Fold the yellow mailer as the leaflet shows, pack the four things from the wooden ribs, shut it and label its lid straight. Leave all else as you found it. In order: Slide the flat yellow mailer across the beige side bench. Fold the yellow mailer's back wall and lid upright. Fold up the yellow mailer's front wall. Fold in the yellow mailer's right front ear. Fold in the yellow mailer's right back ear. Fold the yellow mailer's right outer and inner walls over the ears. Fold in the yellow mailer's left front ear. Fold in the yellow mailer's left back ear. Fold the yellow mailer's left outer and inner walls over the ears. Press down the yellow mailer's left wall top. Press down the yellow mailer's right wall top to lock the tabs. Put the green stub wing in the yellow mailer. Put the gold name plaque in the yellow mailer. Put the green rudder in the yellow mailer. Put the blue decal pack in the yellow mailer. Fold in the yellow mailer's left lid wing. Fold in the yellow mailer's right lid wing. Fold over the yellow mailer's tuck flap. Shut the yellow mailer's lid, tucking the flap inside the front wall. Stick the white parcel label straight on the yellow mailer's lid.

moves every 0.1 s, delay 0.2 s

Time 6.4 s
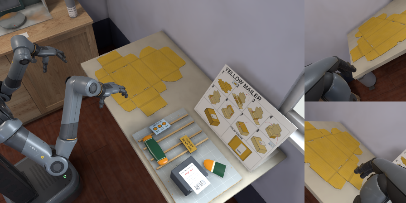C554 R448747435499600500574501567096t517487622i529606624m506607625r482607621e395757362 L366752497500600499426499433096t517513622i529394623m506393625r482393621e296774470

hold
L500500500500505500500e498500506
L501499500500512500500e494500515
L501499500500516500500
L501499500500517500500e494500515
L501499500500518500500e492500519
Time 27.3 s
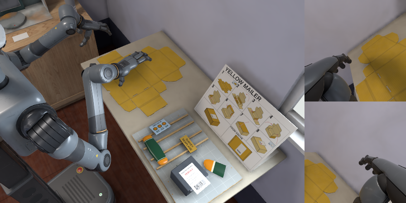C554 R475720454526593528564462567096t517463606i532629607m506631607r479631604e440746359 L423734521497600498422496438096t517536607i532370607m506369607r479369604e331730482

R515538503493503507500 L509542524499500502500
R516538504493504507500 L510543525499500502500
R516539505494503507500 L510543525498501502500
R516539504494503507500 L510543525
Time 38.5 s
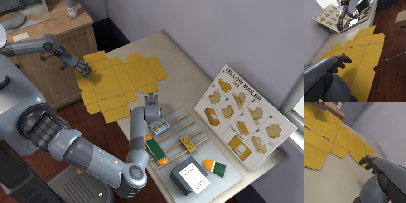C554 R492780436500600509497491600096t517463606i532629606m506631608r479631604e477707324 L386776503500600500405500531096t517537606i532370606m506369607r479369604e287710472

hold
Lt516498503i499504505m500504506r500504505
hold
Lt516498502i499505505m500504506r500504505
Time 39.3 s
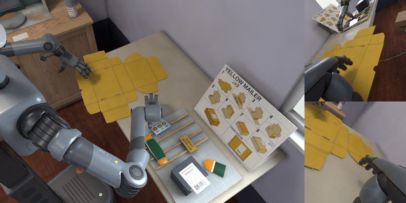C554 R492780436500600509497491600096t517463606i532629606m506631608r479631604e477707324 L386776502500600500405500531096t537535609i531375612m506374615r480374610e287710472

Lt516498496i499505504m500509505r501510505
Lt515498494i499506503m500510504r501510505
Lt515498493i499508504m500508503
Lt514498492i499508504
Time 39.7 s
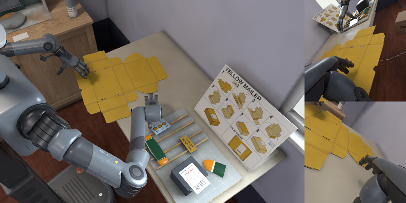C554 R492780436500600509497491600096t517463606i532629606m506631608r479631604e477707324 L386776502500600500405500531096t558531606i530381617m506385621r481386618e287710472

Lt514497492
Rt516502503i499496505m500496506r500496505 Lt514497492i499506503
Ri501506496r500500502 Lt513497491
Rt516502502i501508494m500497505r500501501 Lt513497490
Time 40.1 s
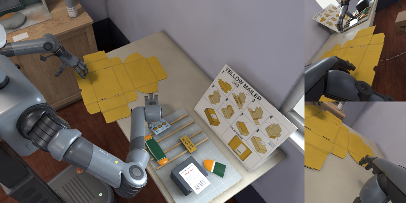C554 R492780436500600509497491600096t517463606i532629606m506631608r479631604e477707324 L386776502500600500405500531096t574529599i530389621m506392624r482392621e287710472

Rt516501500i501511491m500502501r500504498 Lt512496489
Rt516501499r500504498 Lt512496489
Rt516502498i501504496m500504499r500504498 Lt511495489
Rt516502496i500504496m500504499r500504498 Lt511495489
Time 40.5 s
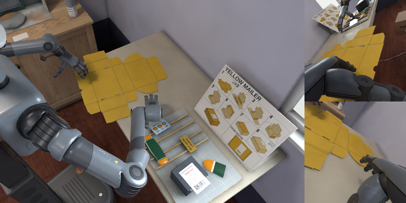C554 R492780436500600509497491600096t536465609i533637602m506628613r479632606e477707324 L386776502500600500405500531096t593525586i529394623m506393624r482393621e287710472

Rt516502495m500504499r500504498 Lt510495488
Rt515502495m500504499r500504498 Lt509495487
Rt515502494m500504499r500504497 Lt507498485
Rt515502493m500504499r500504496 Lt507498485
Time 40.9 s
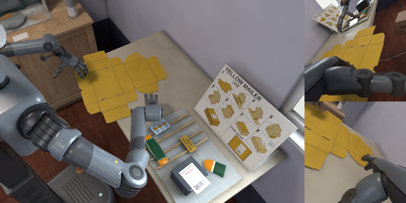C554 R492780436500600509497491600096t555467607i533642597m506633612r479636603e477707324 L386776502500600500405500531096t605517575i529394623m506393624r482393621e287710472

Rt514502492m500504499r500505496 Lt506495486
Rt514502491m500504498 Lt506494486
R499502501t513502490m500504498 L499502497t505495485
R495516507504500500500t512503490m500504498r500500499 L492512484500497500500t505493486
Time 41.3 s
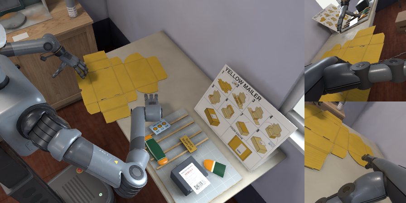C554 R492780436500600509497491600096t576472599i533643596m506639611r478643598e477707324 L386776502500600500405500531096t617509557i529394623m506393624r482393621e287710472

R491532513507500500500t512502488m500504498r500501498 L486522472500494500500t504493486
R491541513506500500500t511504489m500504498r500502497 L487523473500494500500t502496488
R495539511504500500500t511505489m500504497r499504494 L492518482501496500500
R498526507t511505489m500504497 L496515492t500501496
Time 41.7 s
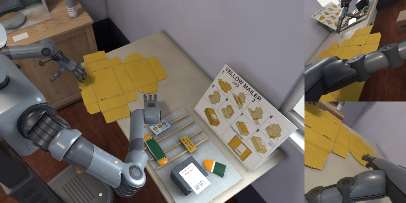C554 R490787439499599514497486599096t592475586i533643596m506644608r478643599e475713327 L383781496500600500404500527090t623500540i529394623m506393624r482393621e283711467

Rt510505489m500504497 L499513498
Rt509506488 L500511500
Rt508504487m500503498 L500510500
Rt507504486m500503497 L500506500m500500501
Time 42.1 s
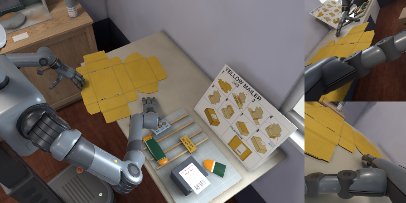C554 R489797443499599517497483598096t607485574i533643596m506650604r478644597e472719331 L381787491500600500403500524089t624499532i529394623m506393624r482393621e282712463

Rt506504485 Lm500501501
Rt505502483m500500499 L500501500
Rt505504485 Lm500502501
R500500502t505506486m500499501
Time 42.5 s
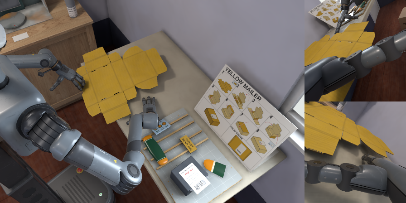C554 R489797442499599517497483598096t616491557i533643596m506654601r478645597e472719331 L381790491500600500403500524088t624498532i529394623m506393625r482393621e282714463

R499501512502500500500t504507486
R497503522504500500500t502504487 Lm500502500
R496503527504500500500t500499491 Lm500501499
R496503528504500500500t500499496
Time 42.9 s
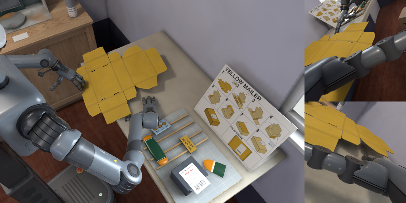C554 R489798443500598517497483598096t623500543i533643596m506653601r478645597e472720332 L381790491501600500403500524088t624498532i529394623m506393625r482393621e282714463

R496503528504500500500 Lm500501498
R495503527504500500500 Lm500501499
R494502527505500500500 Lm500501500r500501500
R494503527505500500500 Lm500499501
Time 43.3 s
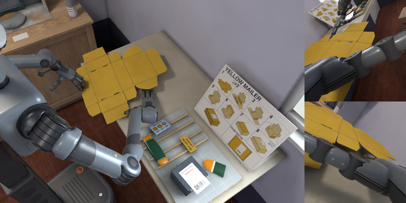C554 R487799457499597524497476597096t624501532i533643596m506653602r478645597e470725342 L381790491500600500403500524088t624498532i529394623m506393624r482393621e282714463

R494503527504500500500m500501499 Lr500503501
R494503525504500500500 Lm500498501r500503501
R496502515 Lm500499502
R499501505t499498500
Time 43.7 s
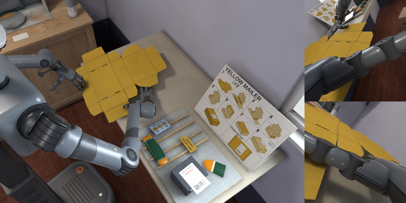C554 R485800469499595530497470595096t624502532i533643596m506653602r478645597e468728351 L381790491500600501403500524088t624498532i529394623m506394624r482393621e282714463

Rt499497501i500500501 Lm500499501r500499500
Rt499497502 Lm500498500
Rt500499504m500499501 Lm500497498r500498500
Rt500501505i500500499 Lm500497497
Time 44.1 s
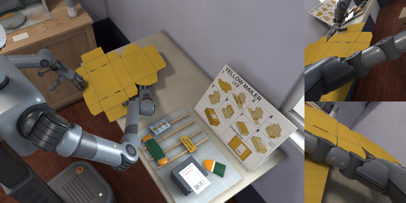C554 R484801473499595532497468595096t623500530i533643596m506653601r478645597e468729355 L381790491501600501403500524088t624498532i529394623m506394626r482395622e282714463

Ri500501498m500499501 L504497501499499499500
L516486505498495494500m500497497r500500499
Rt500501498i500500499 L526480507499492489500m500501500
Rt501502495i500499501m500501499 L528487506500489487500m500502501
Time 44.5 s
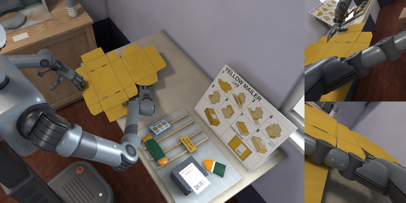C554 R484801473499595532497468595096t623500533i533643597m506652602r478645597e468729355 L381790491501600500403501523089t624498532i529394623m506391623r482393622e282714463

Rt501504494 L527497504500487487500m500502502
Rt501503497i500498503 L527503502500487487500
Rt500499501i500498504 L528505502501487486500
L528505502501486486500
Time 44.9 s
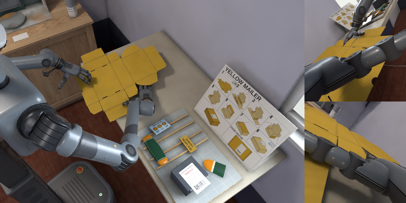C554 R484801473499595532497468595096t624502530i533642597m506653601r478645597e467729355 L393784494519598500402519507089t624498532i529394623m506392624r482393621e285720458

Rt499497502i500501499 L527506502501486487500
Ri500502497m500499500 L524509502501488488500
R500499500t499497500 L520513501501490490500
R500497500499500500500 L514518500501493493500
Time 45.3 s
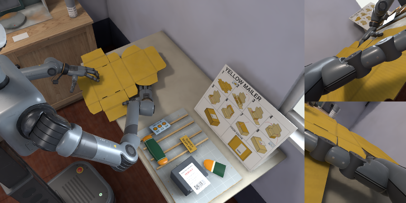C554 R484801473499595532497468595096t625504531i533640600m506653601r478645597e467729355 L405786495535593505407536490088t624498532i529394623m506392624r482393621e292733447

R499496499m500501499 L509522499501495495500
R500497499499500500500m500500502 L504525500501496497500
Ri500501499m500500501 L501525499501498498500m500503501
Ri500503497m500500501 L500519499i500504501m500507503r500500501
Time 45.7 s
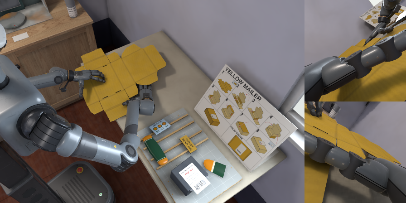C554 R484800472499595531497469595096t623500531i533642597m506652601r478645597e467729354 L414793495547587512415549478089t624498532i529393623m506391624r482393621e298739440

Ri501504495m500502497 L499513499499500503500i499507503m500510504r500502502
Ri501505493m500505494 Li499506503m500510504r500504503
Ri501505493 Lm500512503r501506503
Li499508503m500515503r501508502
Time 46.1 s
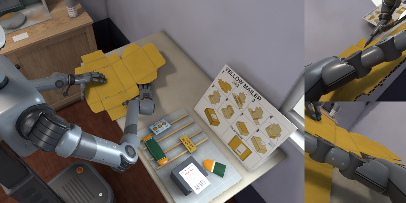C554 R484800472499595530497470595096t623500531i533642598m506651604r478645597e467729354 L414797495552584515419554477093t624498532i530389621m506387623r482391620e299739442

Rm500500499 Li499509503m500515502r501506501
R500494506501498500500i500501498 L498513499i499510503m500515502r500502499
R502482515500491500500i500499501m500498502 Li499511504m500515502r500500499
R502471519500486500500i500498503m500498502e530462522 Li499511504m500515502r500499498
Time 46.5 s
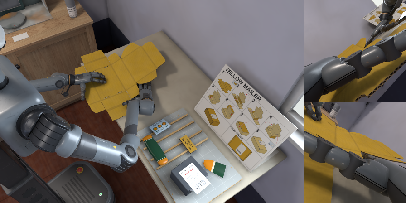C554 R484800472499595531497469595096t623500531i534645594m506655599r478645597e467729354 L415796495552584516419554477090t624498532i529392623m506391624r482394622e299739441

R496468511500486500500i500498503e520473510 Li499510503r500498498
R485470500498488500500 Lm500514502r500498499
R478474492495489499500i501504495 Li499508502m500513502r500499501
R475479489492489498500i501508490 Li499505502
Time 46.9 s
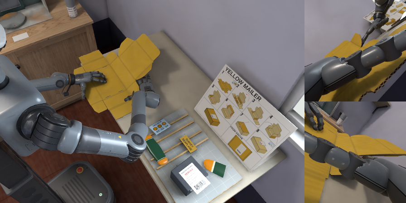C554 R484791477495595530482469593096t623500531i533640600m506653601r478645597e476718360 L415796496552584516420555477089t624498532i529394623m506392624r482394620e299739442

R476485488488491497500i501507491 Li500503501m500512502r500501501
R478488488485494495500i501507490 Li500502501m500511503
R481490489483496494500 Lm500511503
R483491491482497493500i500503497 Lm500511503
